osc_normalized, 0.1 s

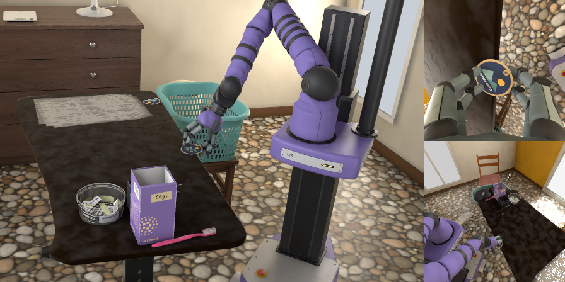R 154 -378 2, 37 -32 -87, -66 58 -49, 43, tips 19 -31 146, 18 29 146, -18 29 146, -18 -29 146. Camera 1627 326 824, -83 -36 -43, -43 90 8

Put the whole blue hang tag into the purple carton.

[0.007, -0.011, 0.000, -0.024, -0.025, 0.000, 0.44, 0.000, 0.006, 0.000, 0.000, -0.009, 0.000, 0.000, -0.009, 0.000, 0.000, 0.009, 0.000]
